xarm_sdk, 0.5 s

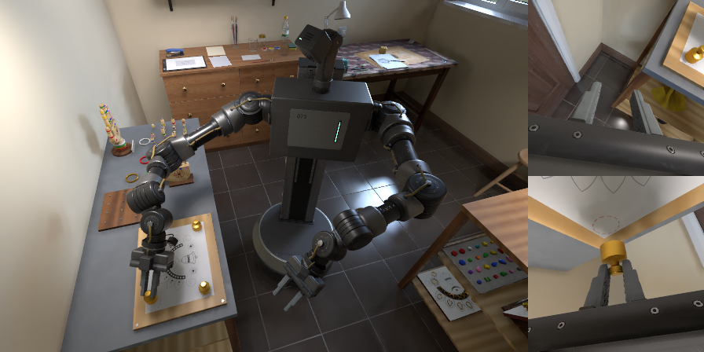R 712 -472 90, 70 -3 -71, 4 100 0, 19. L 689 -79 100, 47 -53 -71, -75 -66 0, 42. Base. Camera 989 -110 883, -71 -7 -70, -12 99 1
right.set_servo_cartesian([711.8, -472.2, 90.4, 179.9, 44.7, 177.5])
right.set_gripper_position(147)
left.set_servo_cartesian([689.3, -79.1, 100.3, 180.0, -44.8, -48.6])
left.set_gripper_position(325)
base.move(0.0, 0.0, 0.0)

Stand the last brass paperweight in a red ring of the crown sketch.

right.set_servo_cartesian([712.4, -473.4, 73.3, 180.1, 45.0, 177.6])
right.set_gripper_position(0)
left.set_servo_cartesian([688.5, -79.3, 101.1, 180.0, -44.8, -48.6])
